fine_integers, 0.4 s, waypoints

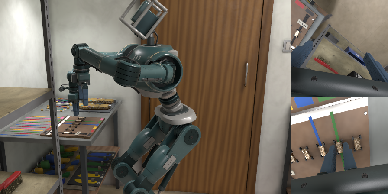R 395 -202 56, 0 0 -100, -45 -89 0, 15. L 401 162 231, 0 0 -100, 0 100 0, 110. Base. Camera 582 1465 582, -33 -91 -26, -94 34 0
39473,-20195,5629,-30562,7254,23,1543,40114,16165,23075,0,31414,-8,11000,0,0,0

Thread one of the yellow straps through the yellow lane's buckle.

49337,-33321,4224,-30584,7253,-11,1543,40117,16169,23074,-1,31415,-2,11000,8,8,2
